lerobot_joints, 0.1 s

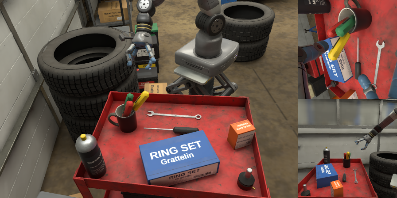R joints 112 9 115 56 39 134, -26 -433 1021, 32 -61 -73, 36 79 -50, 63, tips 0 -43 123, 95 0 110, 0 33 123, -95 0 110. Torso joints 172. Camera 566 -969 1545, -54 52 -66, 74 67 -8
{"j1.pos": 112.0, "j2.pos": 8.7, "j3.pos": 115.1, "j4.pos": 55.7, "j5.pos": 39.5, "j6.pos": 133.7, "grip.pos": 50, "thumb_x.pos": 0.0, "thumb_y.pos": -43.4, "thumb_z.pos": 123.1, "index_x.pos": 94.9, "index_y.pos": 0.0, "index_z.pos": 109.8, "middle_x.pos": 0.0, "middle_y.pos": 33.1, "middle_z.pos": 123.3, "ring_x.pos": -94.9, "ring_y.pos": 0.0, "ring_z.pos": 109.8, "t1.pos": 171.9}

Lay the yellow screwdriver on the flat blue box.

{"j1.pos": 107.4, "j2.pos": 10.0, "j3.pos": 124.2, "j4.pos": 86.3, "j5.pos": 32.9, "j6.pos": 109.1, "grip.pos": 39, "thumb_x.pos": 0.0, "thumb_y.pos": -31.4, "thumb_z.pos": 123.0, "index_x.pos": 96.7, "index_y.pos": 0.0, "index_z.pos": 108.8, "middle_x.pos": 0.0, "middle_y.pos": 29.1, "middle_z.pos": 123.3, "ring_x.pos": -96.7, "ring_y.pos": 0.0, "ring_z.pos": 108.8, "t1.pos": 171.9}
